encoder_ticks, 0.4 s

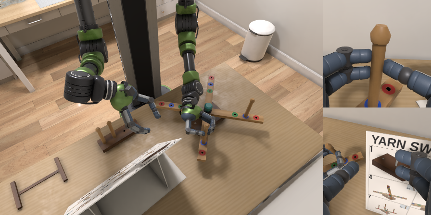R joints 10 21 98 68 -105 49, 663 -139 302, 64 51 -57, 62 -79 0, 47, tips 0 -33 146, 12 31 146, -12 32 147. L joints -17 6 68 137 -24 -49, 691 65 148, 99 12 3, 12 -99 3, 9, tips 0 13 128, 12 -13 130, -12 -13 130. Torso joints 677. Base. Camera 1039 -211 874, -58 17 -80, 33 94 -4
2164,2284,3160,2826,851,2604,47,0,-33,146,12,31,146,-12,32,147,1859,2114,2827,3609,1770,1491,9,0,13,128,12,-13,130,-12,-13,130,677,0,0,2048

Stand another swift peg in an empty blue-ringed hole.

2164,2284,3159,2826,851,2604,47,0,-32,146,12,31,146,-12,32,146,1855,2117,2855,3514,1844,1601,0,0,9,126,12,-9,129,-12,-9,128,677,0,0,2048
